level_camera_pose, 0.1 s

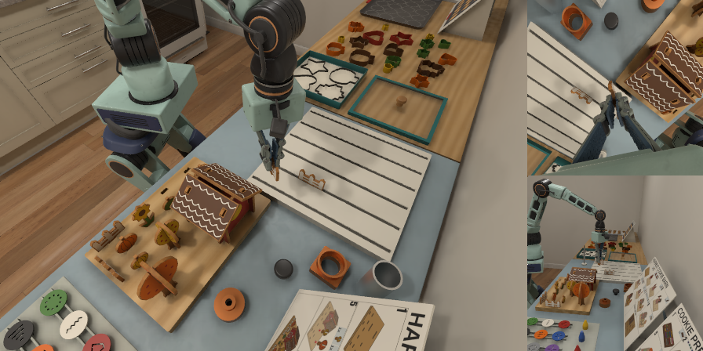R 18 442 380, 1 100 -1, -94 1 -33, 6. Base. Camera 609, 0 79 61, 100 0 0
R505611345501600499406501467006 B500500500

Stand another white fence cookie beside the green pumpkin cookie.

R492608346499600500402499483004
